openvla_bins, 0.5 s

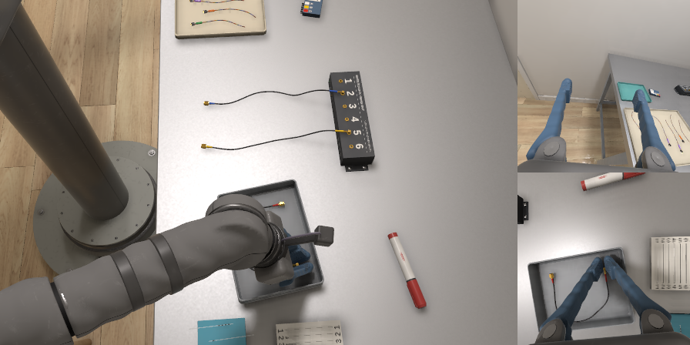R 73 155 889, 41 31 86, 21 88 -42, 3. L -89 -776 1146, 93 24 29, -7 86 -50, 124. Camera 896, 0 -43 -90

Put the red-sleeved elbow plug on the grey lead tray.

127 128 129 128 128 128 0 128 128 128 128 128 128 255
